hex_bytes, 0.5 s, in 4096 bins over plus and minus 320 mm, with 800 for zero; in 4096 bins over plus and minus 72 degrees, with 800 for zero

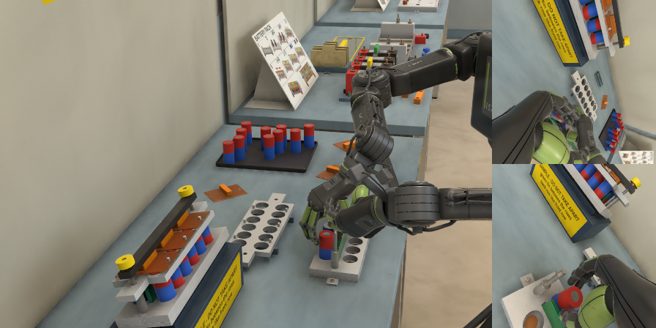R 144 749 1293, -1 100 1, -97 -1 -23, 38, tips 15 21 124, 24 73 125, 7 74 125, -10 42 58, -22 41 52. L 161 579 1156, -6 -1 100, 62 -78 3, 46, tips 15 -16 124, 24 -77 125, 6 -77 125, -10 -40 66, -21 -39 60. Base. Camera 822, -2 40 91, 100 4 0

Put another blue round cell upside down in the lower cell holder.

8047FF7FC8008008009D57FF80B8008017F78007FD7F28008017F78218037F981A80080080080080080085A800800800800800800800800800800800800800800800800800800
